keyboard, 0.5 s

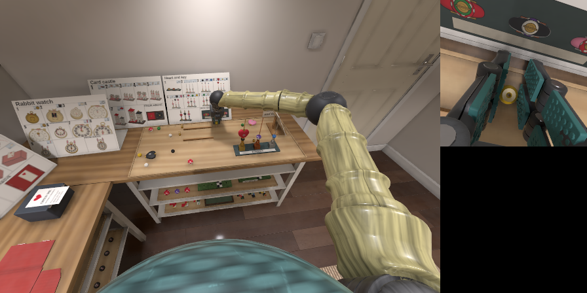R -25 615 864, -6 88 46, 99 0 12, 20. Base. Head -7 45. Camera 652, 0 71 71, 100 0 0

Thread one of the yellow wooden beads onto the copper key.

> d1 r22 s2 x6
